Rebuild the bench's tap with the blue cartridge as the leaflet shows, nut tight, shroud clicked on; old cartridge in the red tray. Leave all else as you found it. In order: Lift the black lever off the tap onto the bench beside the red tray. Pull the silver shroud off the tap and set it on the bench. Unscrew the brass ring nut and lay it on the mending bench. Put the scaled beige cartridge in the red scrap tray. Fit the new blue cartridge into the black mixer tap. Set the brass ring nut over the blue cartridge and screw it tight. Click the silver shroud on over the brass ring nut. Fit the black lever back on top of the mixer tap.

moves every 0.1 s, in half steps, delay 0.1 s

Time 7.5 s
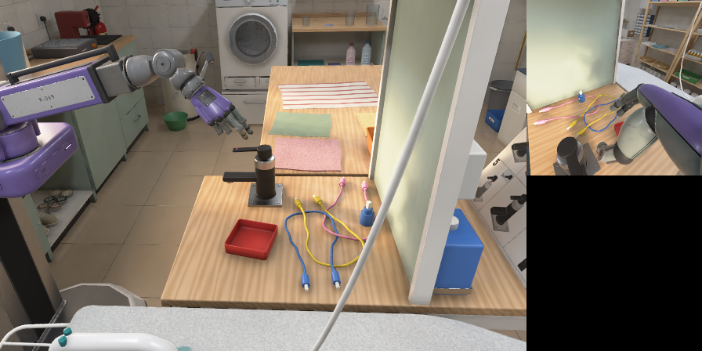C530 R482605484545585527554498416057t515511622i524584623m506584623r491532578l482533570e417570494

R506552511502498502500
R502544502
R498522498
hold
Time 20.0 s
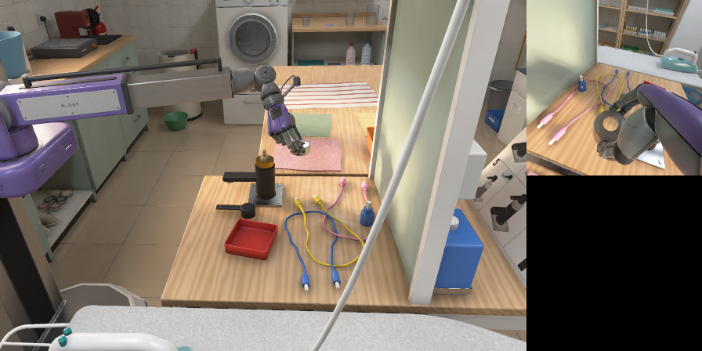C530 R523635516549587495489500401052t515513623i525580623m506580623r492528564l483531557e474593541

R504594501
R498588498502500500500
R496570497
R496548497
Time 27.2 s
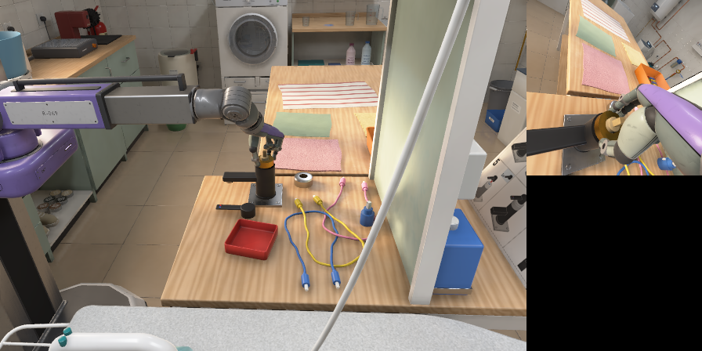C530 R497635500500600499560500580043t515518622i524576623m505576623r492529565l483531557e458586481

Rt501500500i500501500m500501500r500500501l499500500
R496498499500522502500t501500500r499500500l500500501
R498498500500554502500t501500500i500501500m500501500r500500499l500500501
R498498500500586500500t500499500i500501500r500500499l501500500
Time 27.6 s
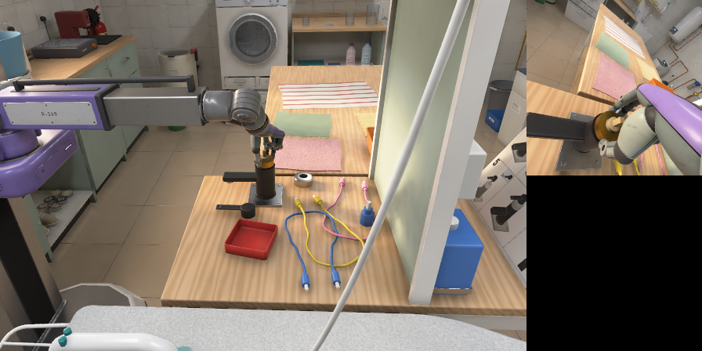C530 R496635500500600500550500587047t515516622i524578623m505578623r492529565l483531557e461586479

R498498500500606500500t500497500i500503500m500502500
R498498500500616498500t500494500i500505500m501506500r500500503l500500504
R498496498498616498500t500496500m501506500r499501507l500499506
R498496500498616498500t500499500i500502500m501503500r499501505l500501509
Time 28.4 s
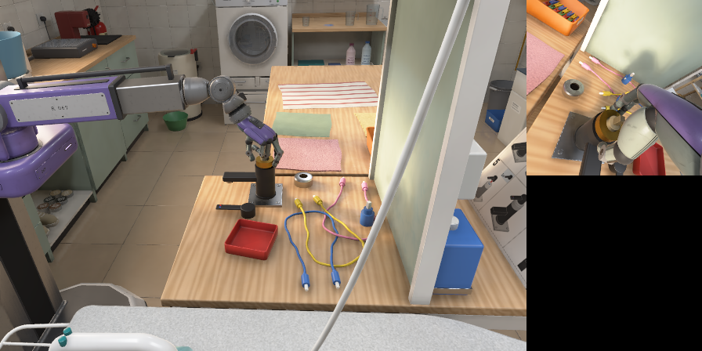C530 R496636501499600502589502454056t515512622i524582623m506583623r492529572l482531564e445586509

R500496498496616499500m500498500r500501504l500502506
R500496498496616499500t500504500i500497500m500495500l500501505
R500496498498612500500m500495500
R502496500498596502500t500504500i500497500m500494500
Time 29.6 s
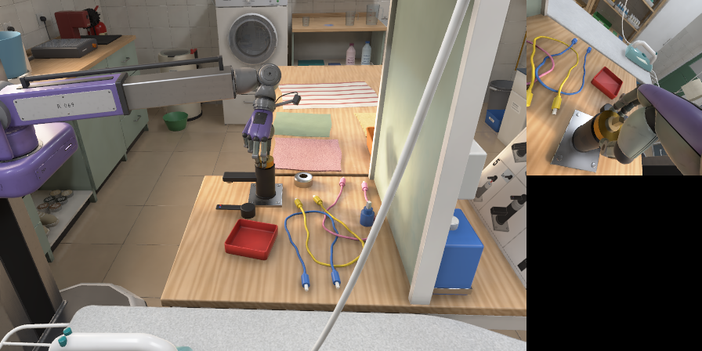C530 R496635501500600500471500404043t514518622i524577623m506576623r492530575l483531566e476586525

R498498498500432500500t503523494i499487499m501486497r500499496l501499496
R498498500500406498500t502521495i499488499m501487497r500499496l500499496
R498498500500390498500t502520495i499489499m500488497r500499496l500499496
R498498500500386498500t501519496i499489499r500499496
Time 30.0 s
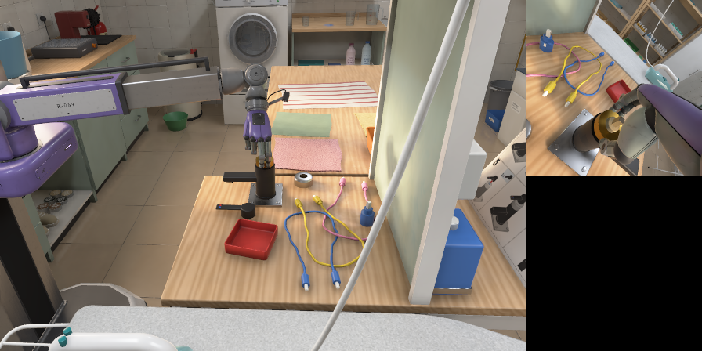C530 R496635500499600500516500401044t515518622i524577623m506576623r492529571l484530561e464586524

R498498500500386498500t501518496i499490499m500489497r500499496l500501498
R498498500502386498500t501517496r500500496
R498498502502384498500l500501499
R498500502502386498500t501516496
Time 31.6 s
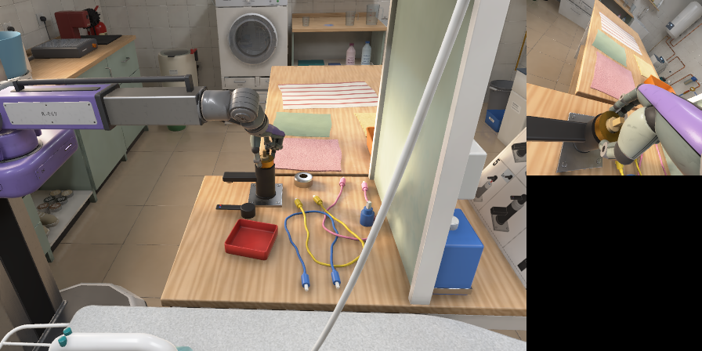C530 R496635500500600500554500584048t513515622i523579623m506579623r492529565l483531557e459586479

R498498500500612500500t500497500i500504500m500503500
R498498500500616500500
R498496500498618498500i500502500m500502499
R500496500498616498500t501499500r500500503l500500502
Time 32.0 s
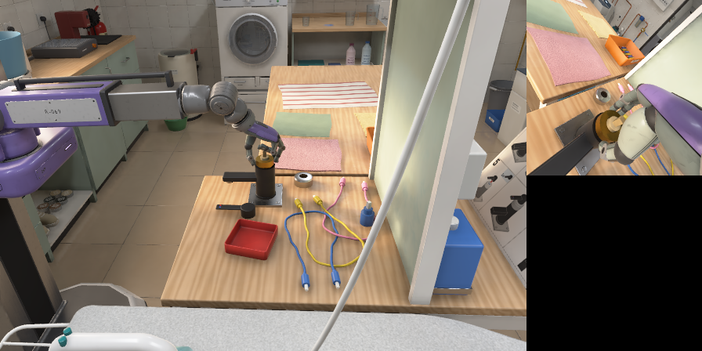C530 R496635500498600501597501525053t513514622i523582623m506582623r493529565l483531557e446586492

R500496502498616498500r499500503l500500509
R500496500498618498500m501500500r499501509l500500506
R500496500496616497500t501500500l500501509
R500496498496616499500r500501505l500501506
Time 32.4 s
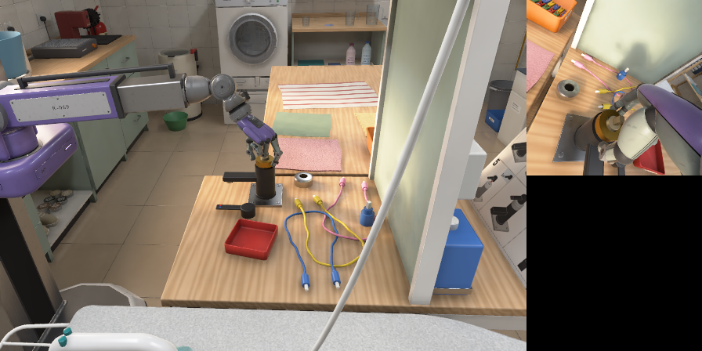C530 R496635501499600502583502445055t514513622i523583623m506582623r492529570l483531562e446586511

R500496498496616499500t501503500i500498500m500497500r499502505l500502507
R502498498498618500500t500504500i500496500m500495500l500501504
R500498500498606502500t500504500m500495500l500501503
R500496500498588502500t500503500i500496500m500495500
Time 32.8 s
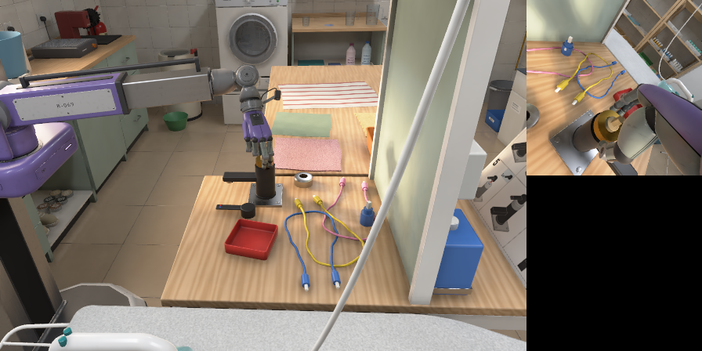C530 R496635500501600501515501401051t515515622i523581623m506580623r491531578l482532569e463586524

R500496498498560502500i500501500m500501500
Rt501501500i500499500m500498500
R498496498500508500500t501508499i500496500m500494499r500499497l501500498
Rt502513497i499492499m499490498r501499496l501499496
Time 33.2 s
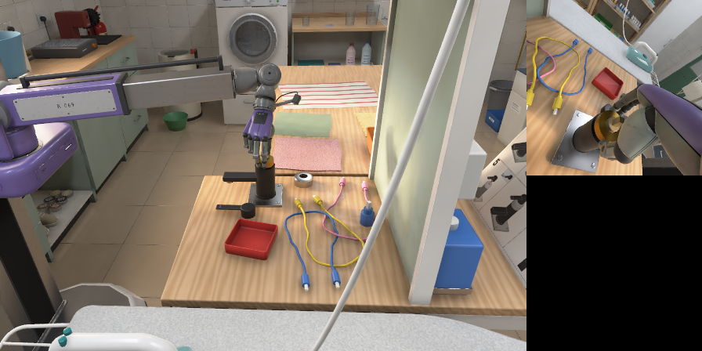C530 R497635501500600500472500404048t514516622i524580623m507579623r491532578l482532570e476586525

Rt501515497l502499496
R498498500500496500500t501517496i499491499m500490497r500499496l502499496
R498498500500474500500m500490498r500499496l502500496
R498498498500448500500r500499496l501499496
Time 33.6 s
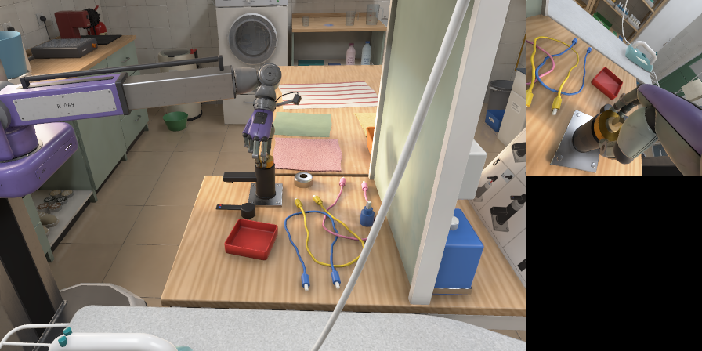C530 R496635501500600500472500404045t515517622i523578623m506577623r492531575l483531566e476586525

R498498498500418498500t501516497r500499496l501499496
R498498498500398498500r500499496l500499496
R498498500500388498500
R498498500500384498500r500499496
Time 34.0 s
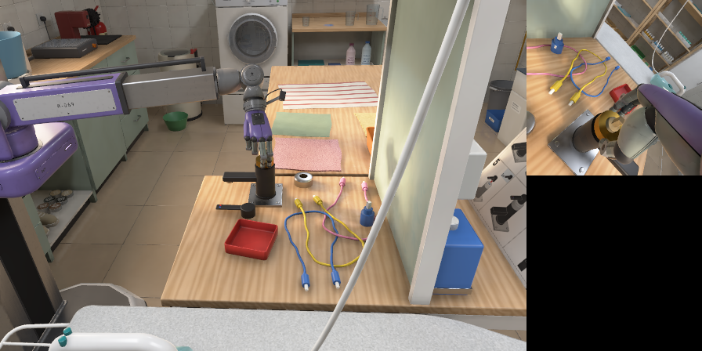C530 R496635500499600500525500403045t515517622i524577623m506577623r492529570l484530560e461586523

R498498500500384498500r500499496l500501498
R498498500502384498500
R496498499502386498500r500500496
R496498499502386498500
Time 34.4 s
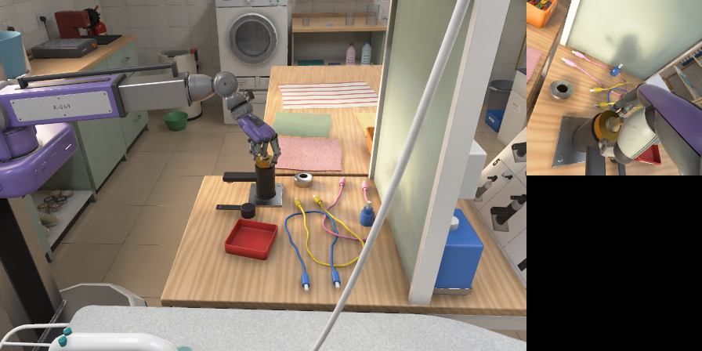C530 R497635500499600499589501454045t515518622i524577623m506577623r492528566l483531557e446586510

R498498500502386498500
R498498500504386501500
R498498500504386501500
R498498502504388501500
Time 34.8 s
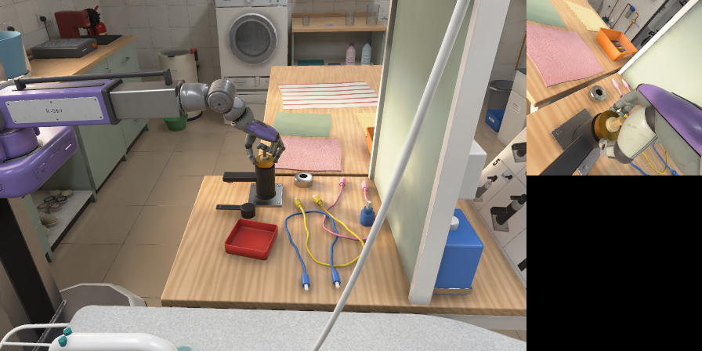C530 R497635500500600498594501534045t515518622i524578623m506577623r492528565l483531557e447586491

R496498499504404501500
R496498499504428501500t500512498i500494500m501492498
R496498499502456500500t500504499i500498500m500497499r500500499
R496498499502486502500t501500500i500501500m500501500r500500501
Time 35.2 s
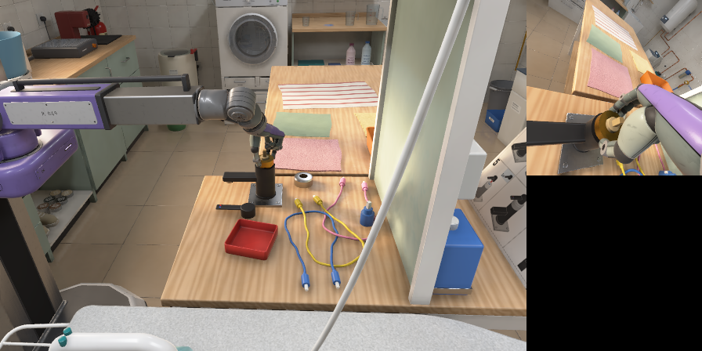C530 R497635500501600499551500586045t514517622i524577623m506577623r492528565l483531557e460586479

R496498499502522502500t501500500r499500500
R498498500500554500500t501499500i500501500m500501500r500500499
R498498500500584500500i500501500m500501500r500500499
R498498500500604500500t501497500i500503500m500503500
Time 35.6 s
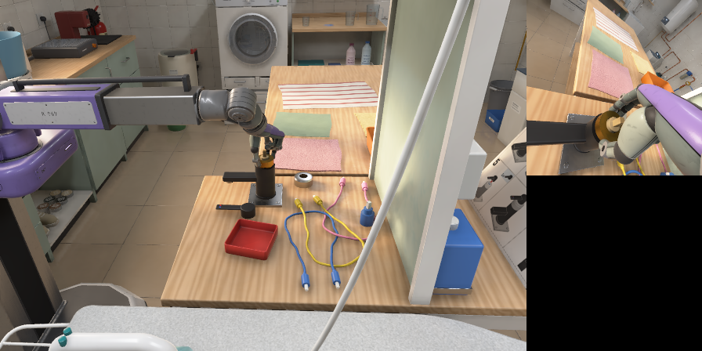C530 R496635500500600500560500580048t514516622i524579623m506579623r492528565l483531557e458586480

R498496500500614500500i500504500m500503500
R498496500498616498500i500503500
R498496500498616498500t500499500i500501500r500500503l500500505
R500496500498614498500i500499500r500501506
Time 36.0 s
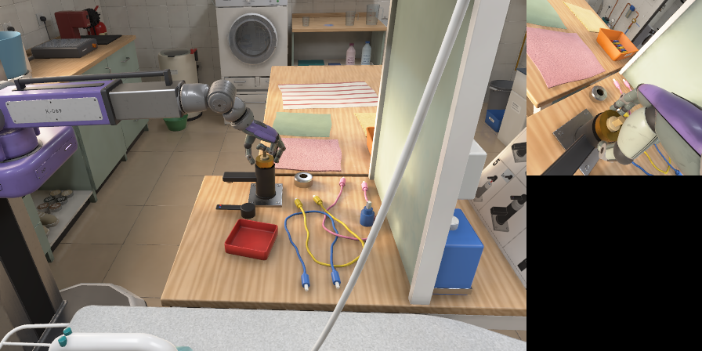C530 R496635500498600501599502514054t515513622i524583623m506582623r492528565l483531557e445586495

R500496500496616497500m501500500l499501510
R500496500496616497500l499501506
R500496500496616499500r499502505l500500503
R502496498498618500500t500501500i500498500m500498500r499502506l500501506
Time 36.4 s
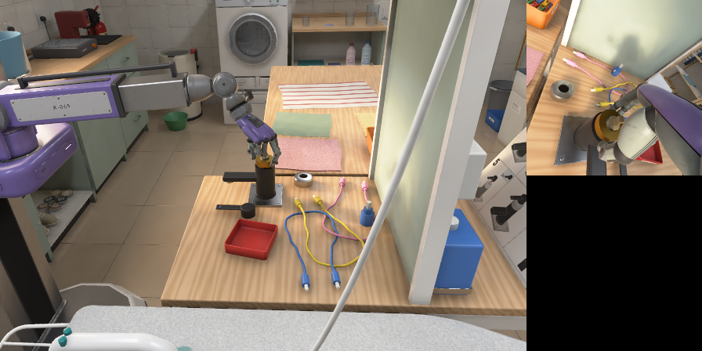C530 R496635501499600501578501437054t515513622i524582623m506582623r492529572l482531565e447586513

R502496498498616500500t500505500i500495500m500494500
R500498498498612502500i500495500
R500498500498596502500i500495500m500494500
R500496500498574502500t501499500i500499500m500498499
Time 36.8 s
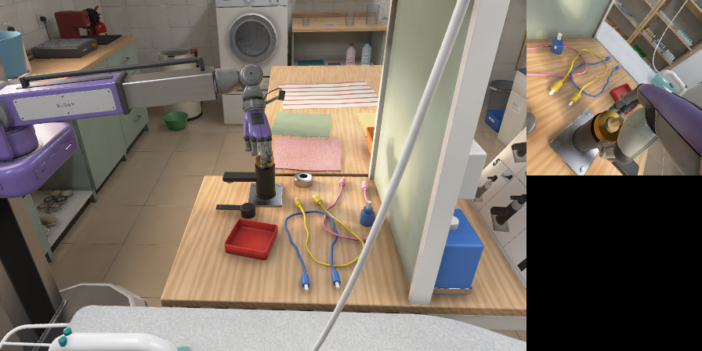C530 R496635500500600501506501400048t515516622i524579623m506578623r491531578l482532570e466586524

R498496500498544502500t501505499i499497500m500495499r500499498l501500499
Rt502512498i499494500m500493498r500499496l501499496
Rt502516497i499491499m499491498l502499496
Rr500499496l502499496
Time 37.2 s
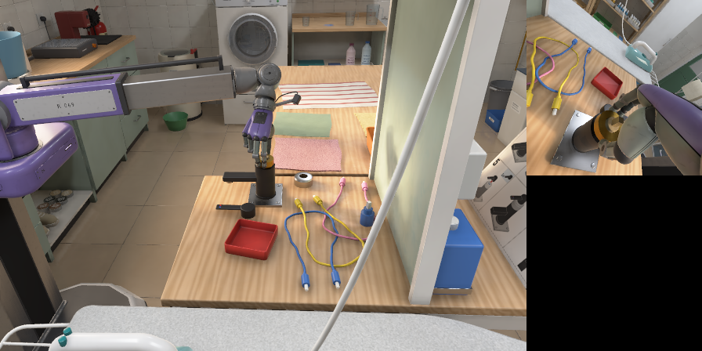C530 R496635501500600500471500404046t515517622i524578623m507577623r491531577l482532569e476586525

Rt501516497i499489499m499489498r500499496l502500496
R498496498500486500500r500499496l501500496
R498496498500462498500r500499496l501499496
R498498500500434498500r500499496l501499496
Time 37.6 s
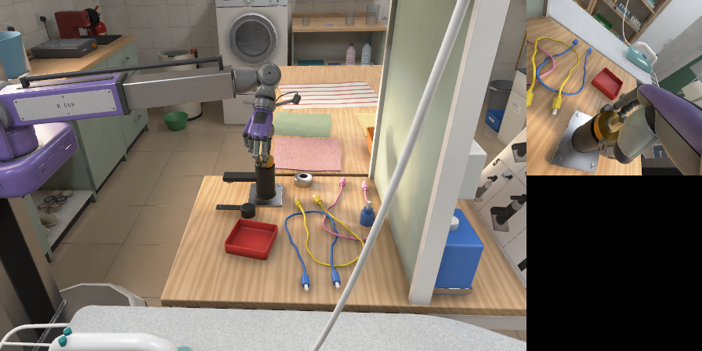C530 R496635500499600500475500403044t515517622i524577623m506576623r492530573l484531563e475586525

R498498500500408500500m501491497r500499496
R498498500500390500500r500499496
R498498500500384498500r500499496l500501499
R498498502502386498500
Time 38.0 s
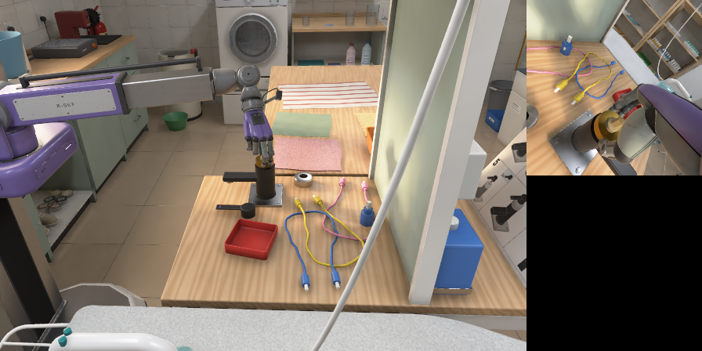C530 R496635500499600500535500406044t515517622i524577623m506576623r492528569l484530559e459586522

R498498502502384498500
R498498502502384498500m500490498r500500497l500501499
R496498501502386498500
R496498499502386498500
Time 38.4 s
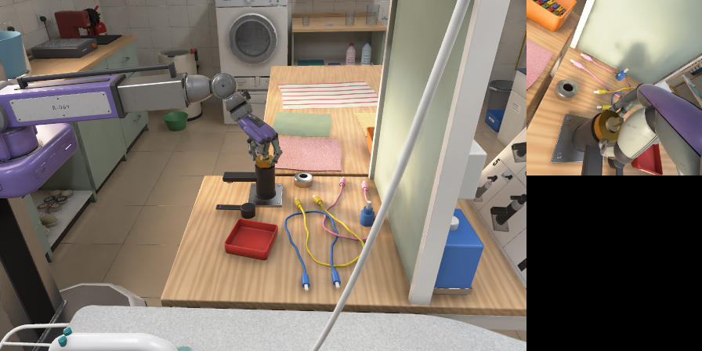C530 R497635500498600500593501464044t514518622i524577623m506577623r492528566l483531557e445586507

R496498499502384498500
R496498499504384499500
R496498499504384499500r500501498
R496498499504396501500
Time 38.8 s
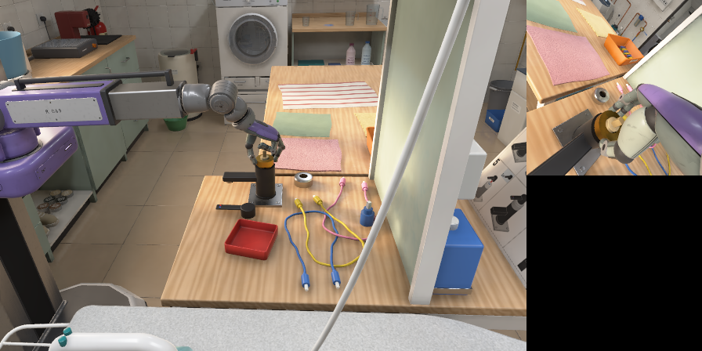C530 R497635500500600499590501544044t514518622i524578623m506577623r492528565l483531556e448586489

R496498501502414500500
R496498499502442500500t502508499i499495500m500495499r500500499
R496498499502472502500t501500500i500501500m500501500r500499500
R496498499502506502500t501500500
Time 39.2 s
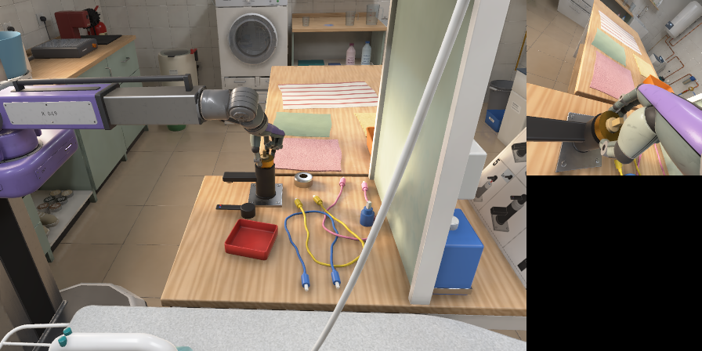C530 R497635500501600499547500588045t514517622i524577623m506577623r492529564l483531556e461586479

R498498500502538500500t500499500i500501500m500501500
R498498500500570500500i500501500
R498498500500596500500t500499500m500501500
R498498500500612500500t500496500i500504500m500503500
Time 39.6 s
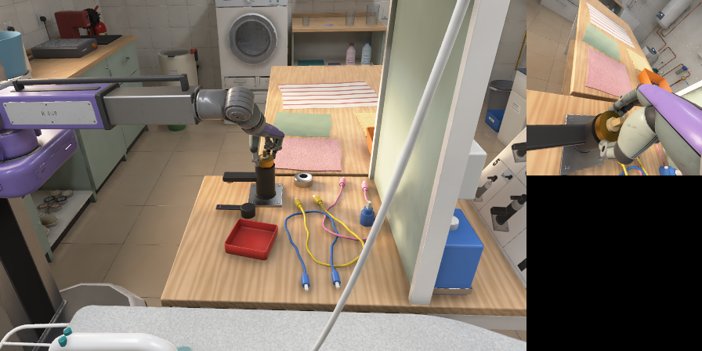C530 R496635500500600500566500575049t514515622i524579623m506579623r492528565l483531556e456586481

R498496500500616500500t500497500m500504500
R498496500498616498500
R498496500496616497500t501500500r500500503l500500505
R500496500496618497500i500499500m500500499r499502507l499500506
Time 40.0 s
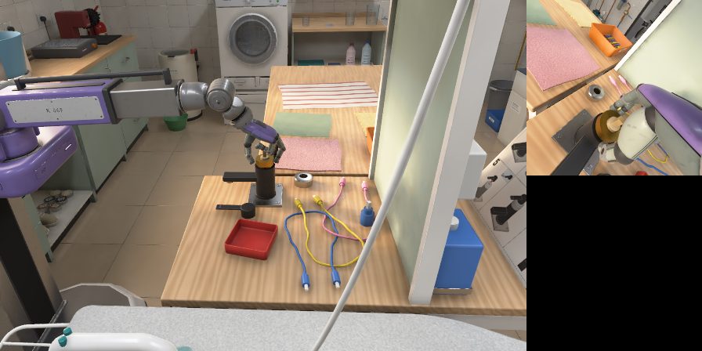C530 R496635500498600501600502505055t514513622i524583623m506583623r492528565l483531556e444586497

R502496500496616497500r499502507l500499508
R502496500496616497500m500499500r500501505l499500506
R500496498498616498500r500501503
R500496498498618500500t501503500m500497500r500502505l500502507
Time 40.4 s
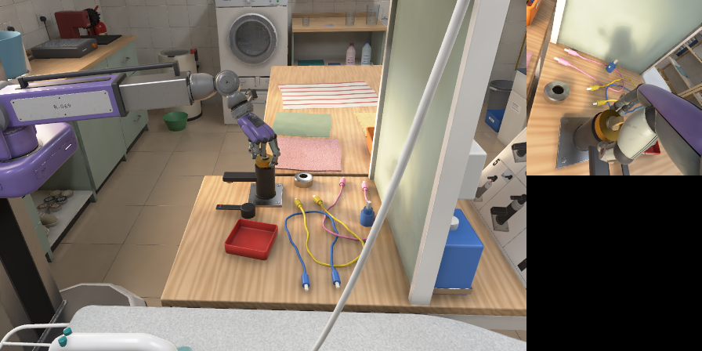C530 R496635501499600501571501429055t514513622i524582623m506583623r492529573l483531564e449586515

R500496498498618500500t501505500i500498500m500495500
R500496500496606501500m500495500
R500496500498588502500m500495500
R500496498498558502500t500499500i500498500m501500500l500500501
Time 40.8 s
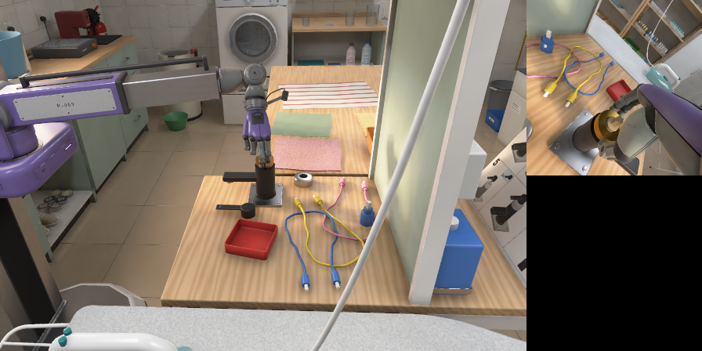C530 R496635501500600501497501400048t515516622i524581623m506579623r492531578l482532570e468586525

R501498496498528500500t500497500
hold
R498496498i500498500m500499500
hold
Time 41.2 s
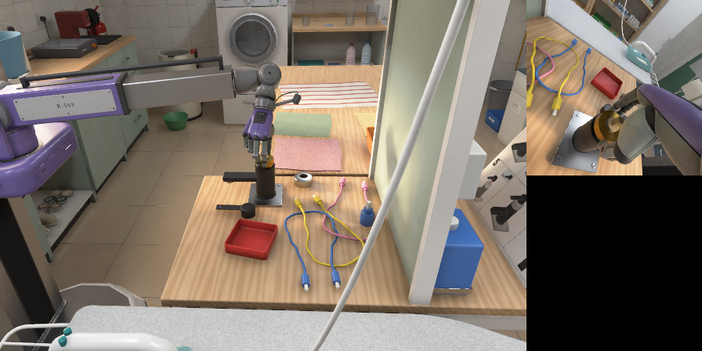C530 R496635501500600500471500404050t515514622i524579623m507579623r492532578l482532570e476586525

hold
Ri499501500
Rt501508499i499498500m499496499r500499498l500500499
Rt501514497i499495499m499493498r500499496l501499497
Rt501518496i499492499m499490497l502499496
R498498500500484500500t501516497m500491498r500499496l502499496
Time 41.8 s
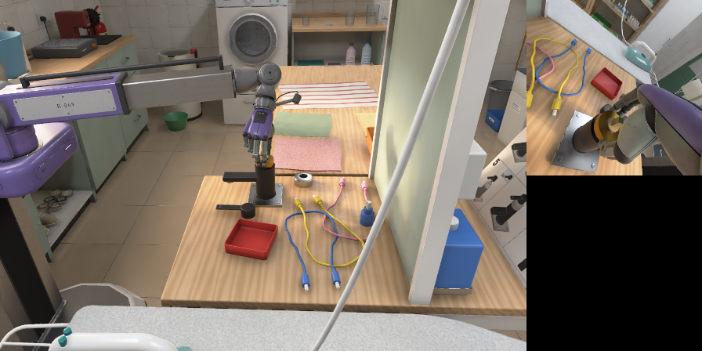C530 R497635501500600500471500404046t515517622i524578623m506578623r492531576l482531568e476586525

R498498498502458500500t501516497i499492499m500490498r500499496l502500496
R496498497502428500500r500499496l501499496
R496498497500404500500r500499496l501499496
R498498500500390498500r500499496l501499496
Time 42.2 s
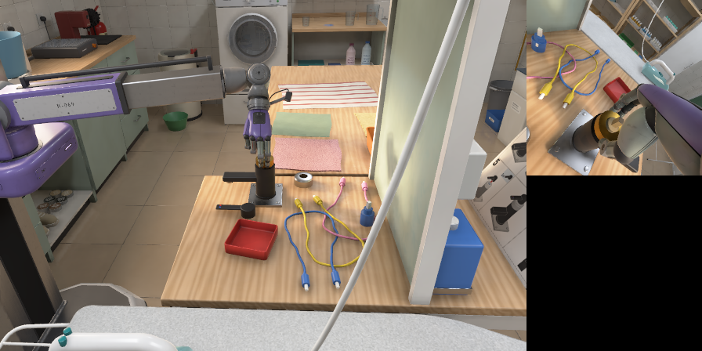C530 R497635500499600501508501400045t516517622i523577623m505577623r492530572l484530563e468586525

R498498500500386498500t500516497r500499496
R496498499500386498500r500499496l500500498
R496498499500386498500m501491498r500499496
R496498499502386498500
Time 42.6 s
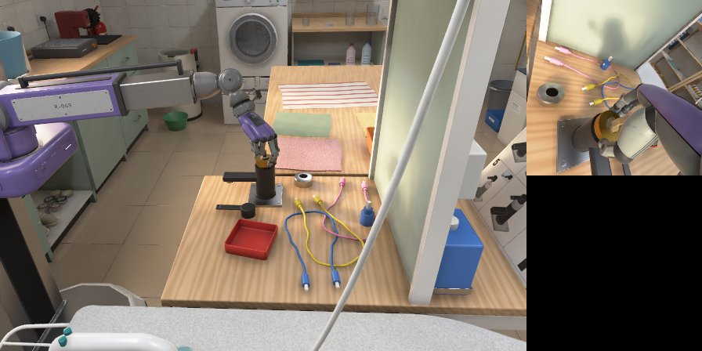C530 R496635500499600499579501438045t515518622i523578623m505577623r492528568l484530559e449586515

R498498500502386498500t499515497r500500496l500501499
R498498500502384498500
R498498500504386499500
R498498500504386499500
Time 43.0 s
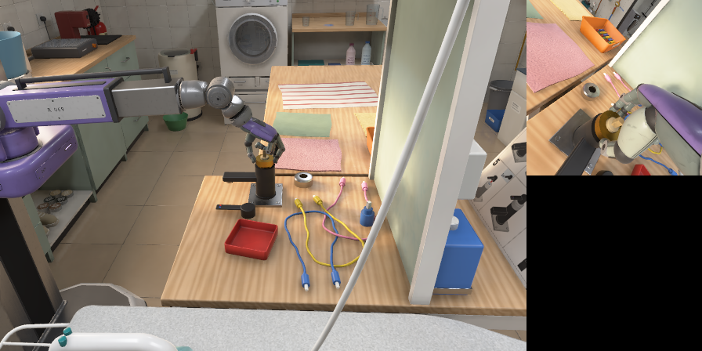C530 R496635500499600498599501517045t514518622i523578623m506578623r492528565l483530557e444586497

R498498500504386501500
R498498500504396501500t502515497r500501498l501500500
R498498500504416501500r500500498
R496498499502444500500t501507499i500497500m500496499r500500499
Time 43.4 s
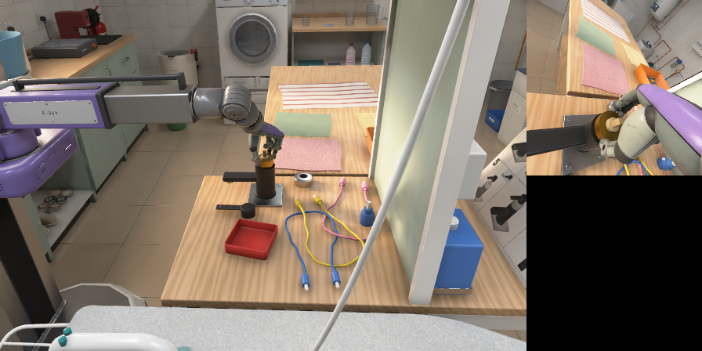C530 R497635500501600499560500580045t514518622i523577623m506577623r492529565l483531557e456586482

R496498499502472502500t499500500i500501500m500501500r500500501l500500501
R498498500502508502500t499500500
R498498500502542500500t500499500i500501500m500501500
R496498499500572500500i500501500m500501500
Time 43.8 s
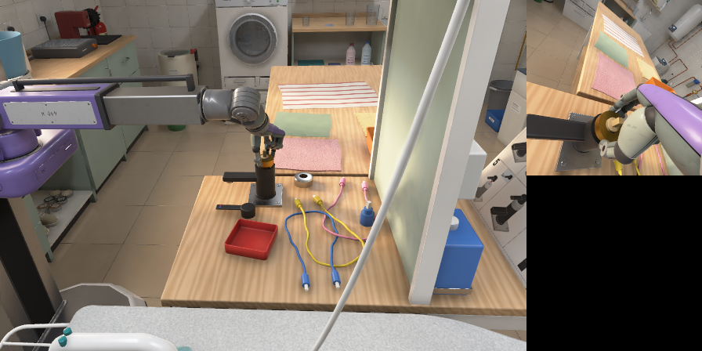C530 R497635500500600500551500586048t513516622i524579623m506579623r493529566l483530557e462586479

R498498500500598500500t500499500i500502500m500502500
R498498500500612500500t500497500i500503500m500503500
R498496500500616498500
R498496502498616498500i500501500r499500503l500500502
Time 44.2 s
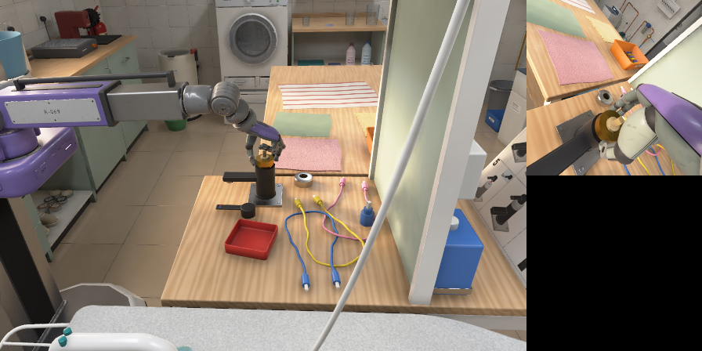C530 R496635500498600501595501533052t513514622i524581623m506581623r493529566l483531557e449586488

R498496502498616498500t501499500l500500505
R500496500496616497500r499502509l500500507
R500496500496614499500l500501508
R500496500496616499500t501500500r500502506
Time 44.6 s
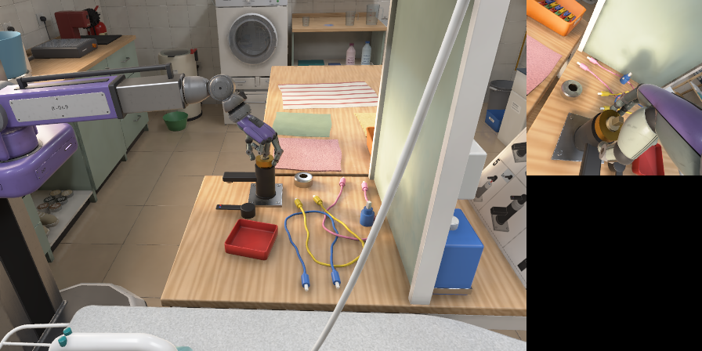C530 R496635500499600501588501452054t514513622i524582623m506582623r492529572l483530563e444586507

R500498498498618500500i500498500r500501504l499502507
R500498498498616500500t501504500i500495500m500496500
R500498498498616502500t500505500i500493500m500495500l500501503
R500496500498604502500i500494500m500495500
